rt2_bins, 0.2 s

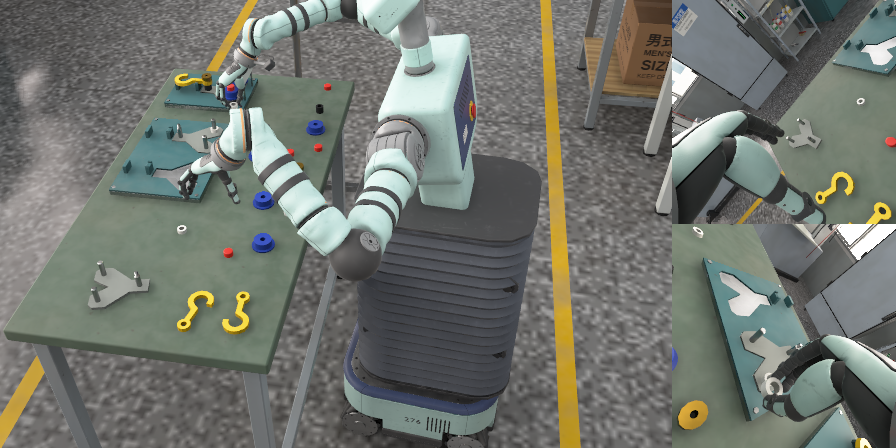R 595 -158 906, -1 0 -100, 80 60 -1, 14, tips 12 25 104, 18 52 106, 4 50 104. L 393 427 1088, 0 0 -100, -100 0 0, 81, tips 13 10 103, 18 -89 104, 3 -89 105. Base. Camera -160 1465 2022, 21 -72 -66, -96 -26 -2

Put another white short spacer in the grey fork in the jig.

0 146 166 126 128 128 128 255 128 128 128 128 128 128 128 128 128 128 128 128 128 128 128 0 128 128 128 128 128 128 128 128 128 128 128 128
